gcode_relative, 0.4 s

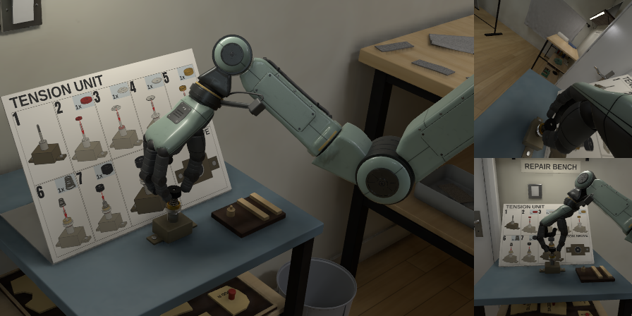R 271 577 101, 0 0 -100, -46 89 0, 26, tips 20 32 148, 30 79 150, 8 76 150, -13 49 79. Base. Camera -924 693 850, 86 -16 -49, -14 -99 8

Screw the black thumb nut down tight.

G91 G1 X0.0 Y-0.3 Z-0.1 A0.0 B0.0 C0.0 S18.8
M100 (thumb) -0.3 2.0 0.1
M100 (index) 0.0 -6.0 0.1
M100 (middle) 0.0 0.3 0.1
